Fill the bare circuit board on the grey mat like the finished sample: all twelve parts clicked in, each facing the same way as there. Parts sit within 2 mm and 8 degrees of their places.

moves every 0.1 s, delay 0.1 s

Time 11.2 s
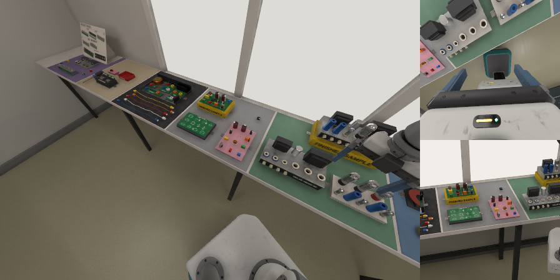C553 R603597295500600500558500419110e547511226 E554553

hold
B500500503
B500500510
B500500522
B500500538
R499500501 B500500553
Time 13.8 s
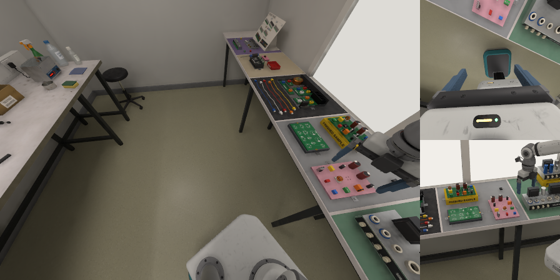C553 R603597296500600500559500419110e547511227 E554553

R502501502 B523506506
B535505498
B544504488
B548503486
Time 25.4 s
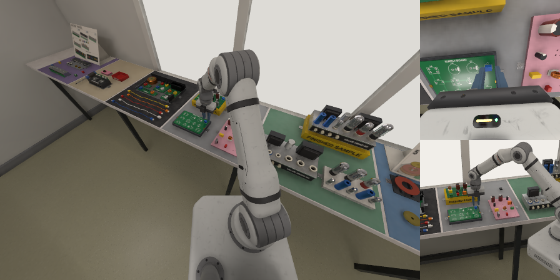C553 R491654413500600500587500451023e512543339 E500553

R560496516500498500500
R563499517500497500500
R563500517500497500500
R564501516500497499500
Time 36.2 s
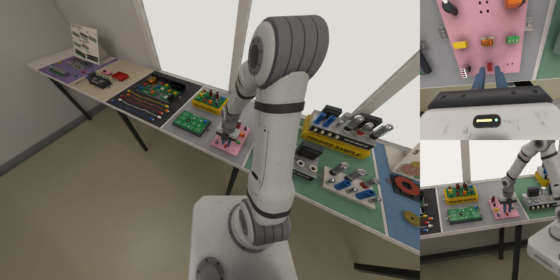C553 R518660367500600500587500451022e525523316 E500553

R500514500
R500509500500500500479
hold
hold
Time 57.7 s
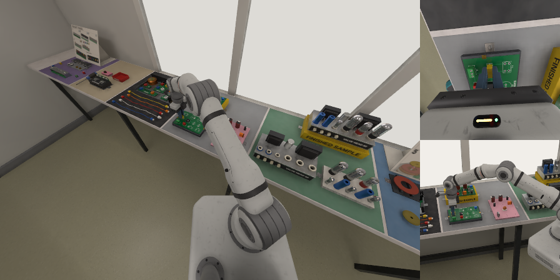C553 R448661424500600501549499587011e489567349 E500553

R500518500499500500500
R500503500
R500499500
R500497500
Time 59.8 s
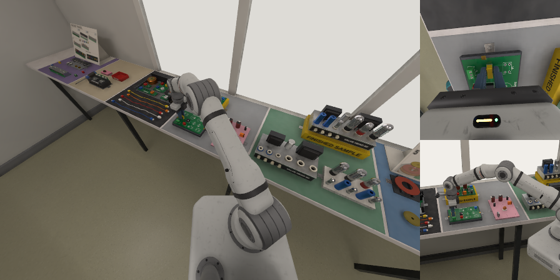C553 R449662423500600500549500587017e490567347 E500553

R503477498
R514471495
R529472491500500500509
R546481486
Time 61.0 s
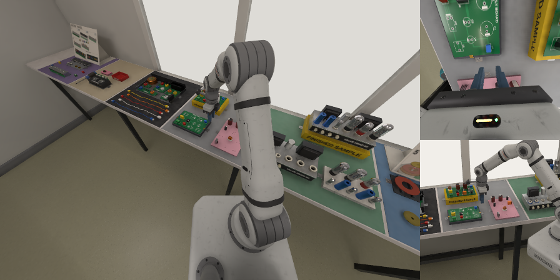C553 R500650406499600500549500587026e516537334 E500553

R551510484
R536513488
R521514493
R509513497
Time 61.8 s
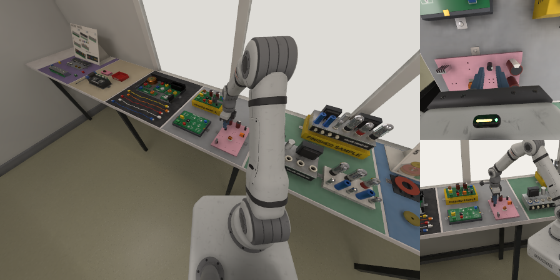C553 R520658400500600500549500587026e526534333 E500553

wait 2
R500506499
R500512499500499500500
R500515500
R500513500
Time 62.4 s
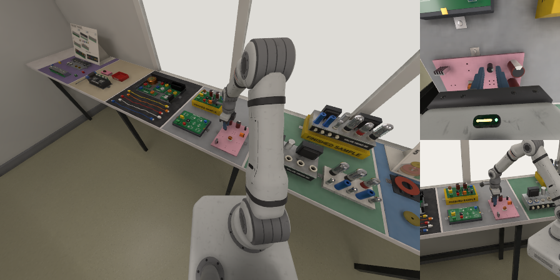C553 R520661400500600500548500588026e526535334 E500553

R500509500
R500506500500500500475
R500503500
hold
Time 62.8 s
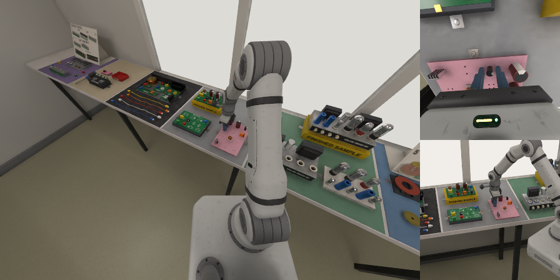C553 R520664400500600500548500588026e526537336 E500553

hold
hold
hold
R500498500
R500491500
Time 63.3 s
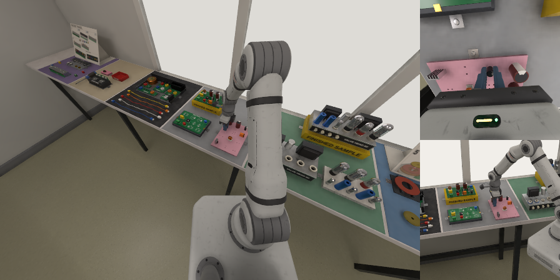C553 R520664400500600500548500588014e526538336 E500553

R498483500500502500500
R492480501500514500500
R485482503500527500500
R480488504500535500500
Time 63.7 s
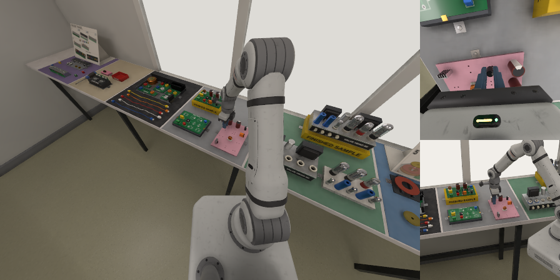C553 R518658400500600500558500581014e526535334 E500553

R478492504500538500500
R478495504500539500500
R478496505500540500500
R478497505500540500500
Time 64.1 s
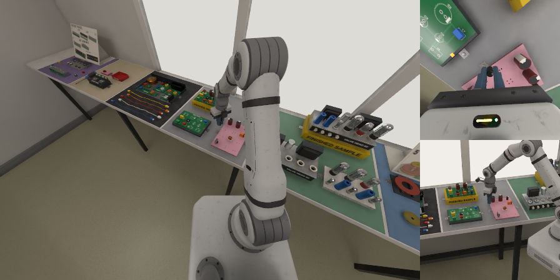C553 R509655402500600500591500541014e522535333 E500553

R478497504500540501500
R478497504501539501500
R478497504500539501500
R478498504500540500500
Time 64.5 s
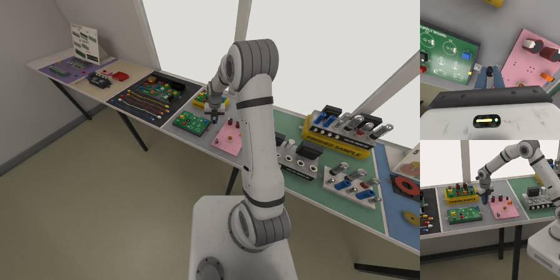C553 R500654404500600500599500488014e518536333 E500553

R478499505500540500500
R478499504500540500500
R478499504500540501500
R478499504500540501500
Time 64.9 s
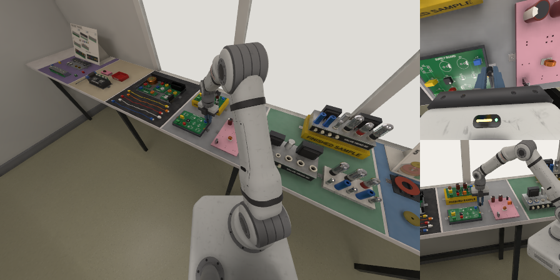C553 R492654405500600500578500437014e513538334 E500553

R478500505501539500500
R478500505500539500500
R478500504500540500500
R478500504500540500500
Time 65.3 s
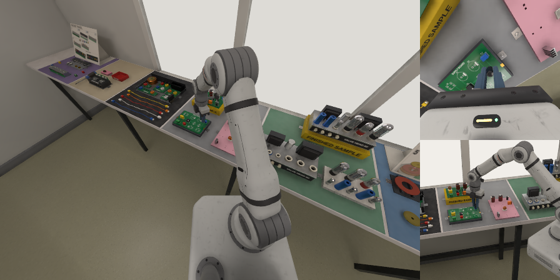C553 R483654407500600500534500406014e509541336 E500553

R478501504501540500500
R478501505501539500500
R479502504500538501500
R482506504500533501500
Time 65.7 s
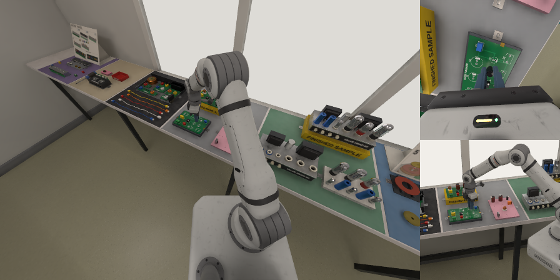C553 R474654409500600500480500402014e504544337 E500553

R486509503500526500500
R492509501500515500500
R497507500
hold
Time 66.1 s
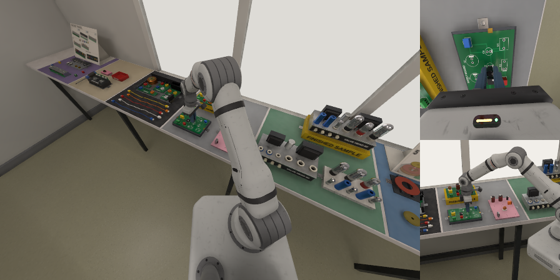C553 R469657410500600500451500413014e501547339 E500553

R500501500
hold
hold
R500500500500501500500
hold
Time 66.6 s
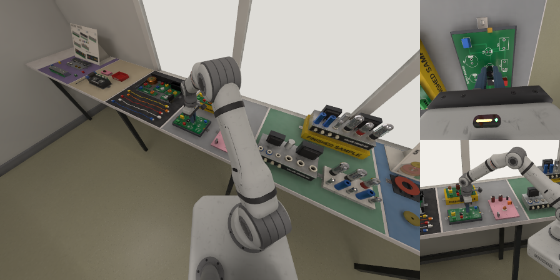C553 R469658410500600500451500413014e501548339 E500553

hold
hold
R501502500500498500500
R501504500500496500500
R500507500
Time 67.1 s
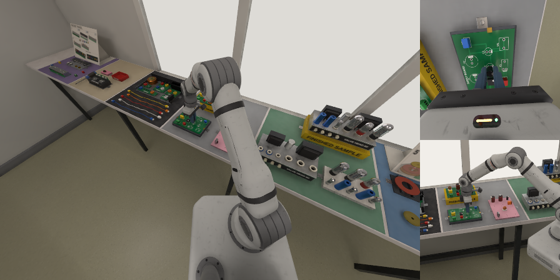C553 R469658410500600500451500413014e501548339 E500553

R500508500
R500510500
R500515500
R500520500
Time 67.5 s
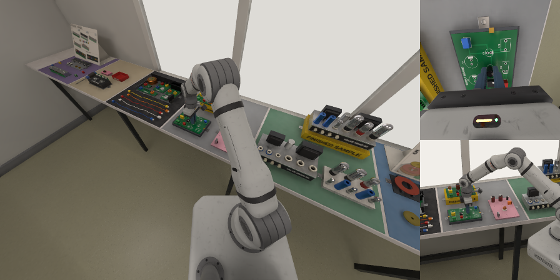C553 R469660411500600500454500411014e500549341 E500553

R500523500
R500521500
R500520500
R500512500
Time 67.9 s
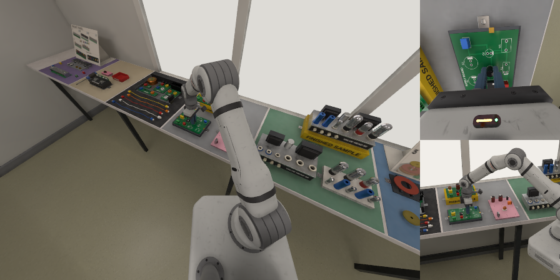C553 R469661412500600501454501411014e500550342 E500553

R500503500
R500500500
R500498499
hold
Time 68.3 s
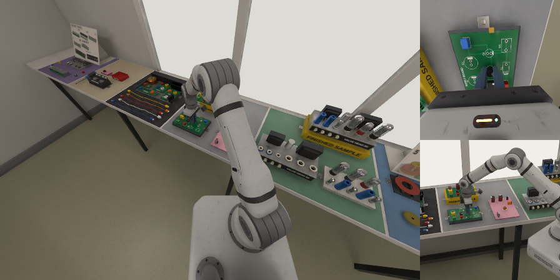C553 R469661410500600500454500411014e500549340 E500553

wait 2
R500498500500500500510
R500498500500500500506
hold
R500498499
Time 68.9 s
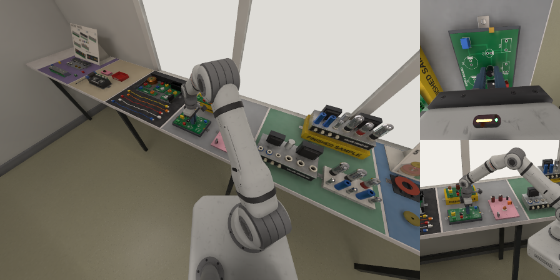C553 R469661410500600500453500411022e500549340 E500553

R500495499
R500486499
R502472499
R505459498
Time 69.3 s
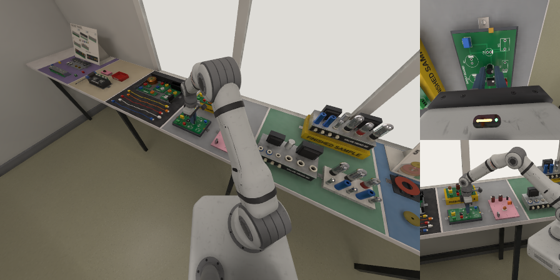C553 R469657410500600500454500411020e501548339 E500553

R519460494
R540475487
R557492482500501500503
R563499480
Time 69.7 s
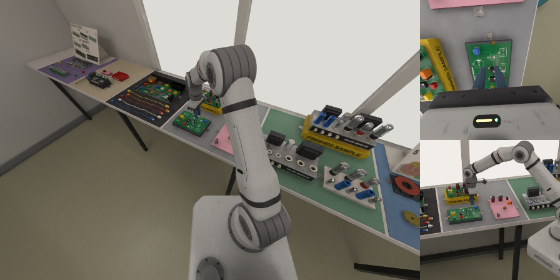C553 R480645407500600500453500411020e507539333 E500553

R563501480
R562502480
R562503480499501499500
R562504480
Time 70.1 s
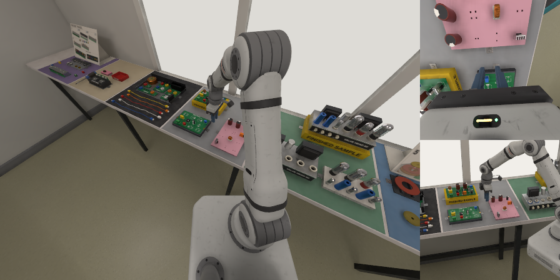C553 R505645399499600501453500412023e519530327 E500553

R563507480
R562509480
R558513481500501500500
R552516483
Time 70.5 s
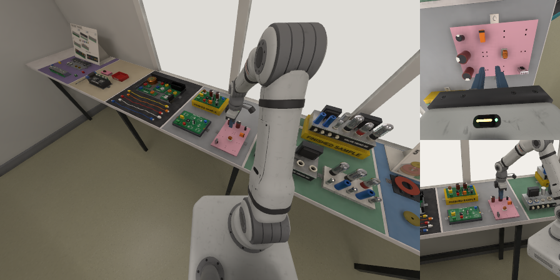C553 R529648391500600500452500412023e530527322 E500553

R540519487
R524520493500500499500
R510518497
R503513499
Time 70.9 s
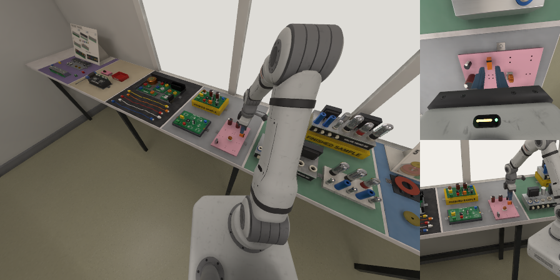C553 R543656386500600500451500413023e537527323 E500553

R501506500
R500502500
hold
hold
hold
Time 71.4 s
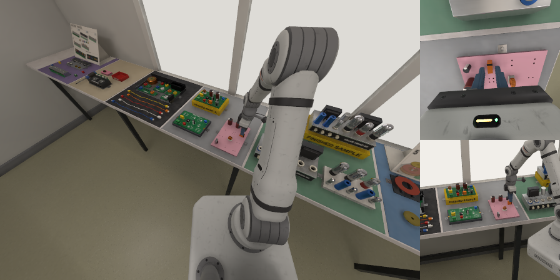C553 R544658386500600500451500413023e538529325 E500553

hold
R500505500
R500511500
R500514500
R500513500
R500509499
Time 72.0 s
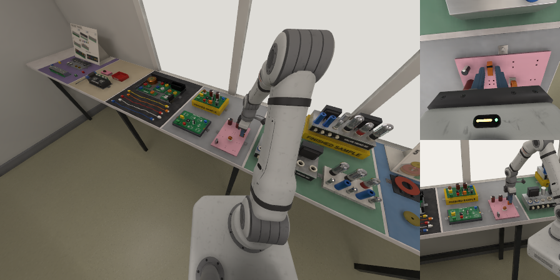C553 R544662386500600500451500413023e538530328 E500553

R500506500500500500477
R500502500
hold
hold
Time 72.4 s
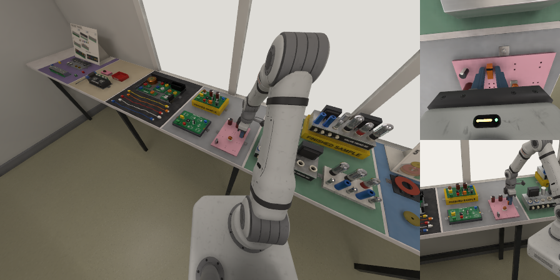C553 R544664386500600500451500413021e538532330 E500553

hold
R500500500
R500499500
R500491500
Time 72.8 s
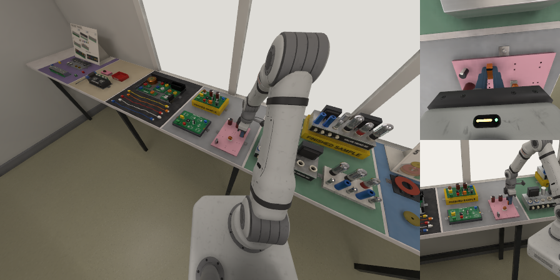C553 R544664386500600500451500413012e538532329 E500553

R498483500500498500500
R487480502500486500500
R475482504500473500500
R467487507500464500500
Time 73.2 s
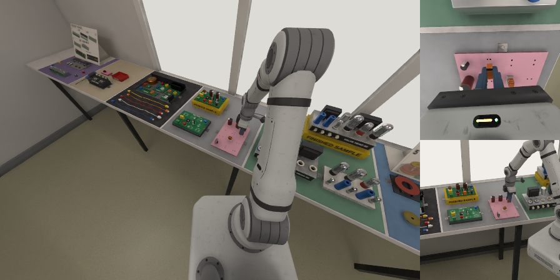C553 R541658387500600500462500408012e537529327 E500553

R466491507500461500500
R466495507500461500500
R465496507500461500500
R465497506499461500500
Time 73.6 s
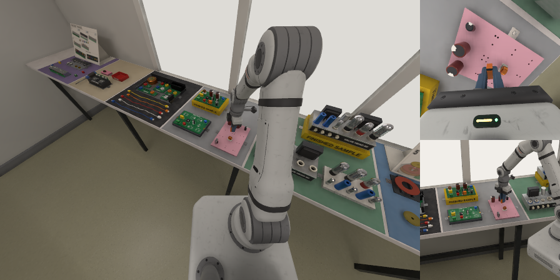C553 R527655390500600500514500401012e531528325 E500553

R465497507499460500500
R465498507500460500500
R465498507500460500500
R465498506500461500500
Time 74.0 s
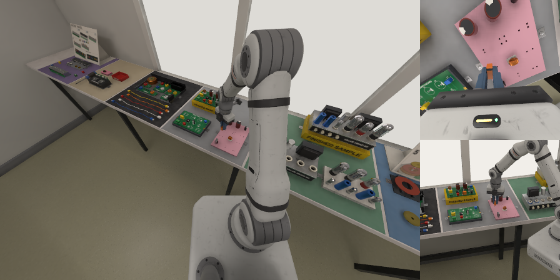C553 R513654392501600500564500423012e524530326 E500553

R465498507500461501500
R465499507500461501500
R466499507500460500500
R466499507500460500500
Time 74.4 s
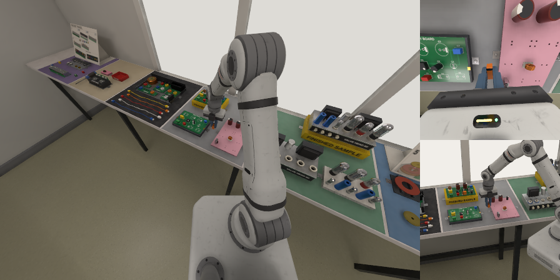C553 R499654395500600500595500468012e517532328 E500553

R465500506500461500500
R465500506500461500500
R465500507500460500500
R466501507500460500500
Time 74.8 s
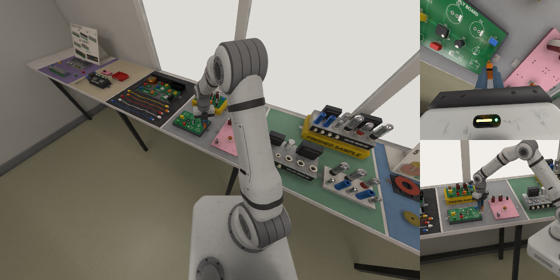C553 R485653398500600500598500522012e511535330 E500553

R466501507500461500500
R465502506500461500500
R466502506500462500500
R472506505500468500500
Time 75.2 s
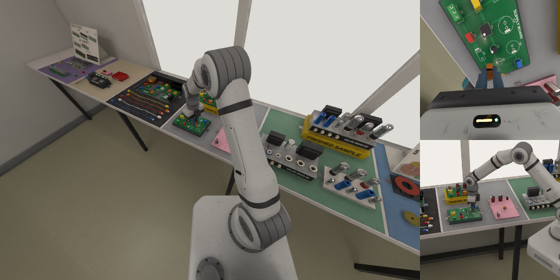C553 R471654400501600500572500570012e504539332 E500553

R480508504500476500500
R490509502500487500500
R496506501
R500504500
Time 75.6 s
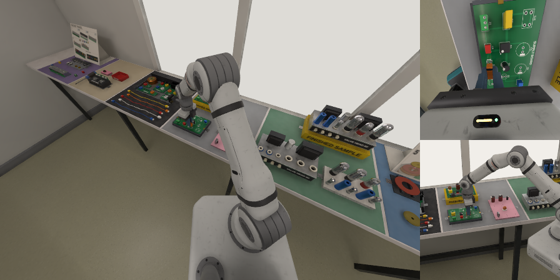C553 R464657402501600500549500587012e499544334 E500553

hold
hold
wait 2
R500502500
R500504500
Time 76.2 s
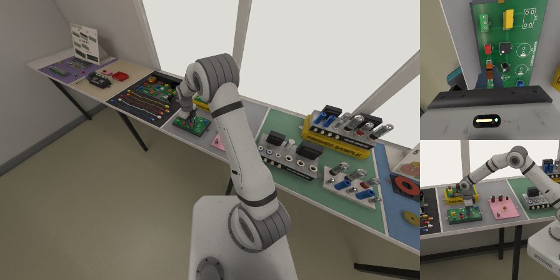C553 R464658402501600500549499587012e498544335 E500553

R500506500
R500507500
R500511500500500501500
R500515500
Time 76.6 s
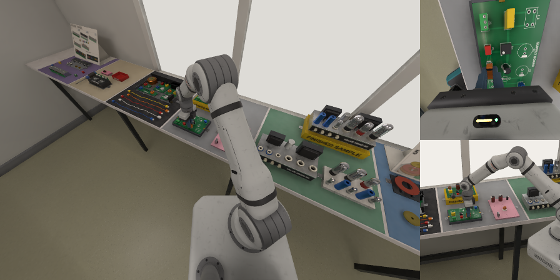C553 R464660402500600500549499587012e498545336 E500553

R500520500
R500524500
R500524500499500499500
R500520500
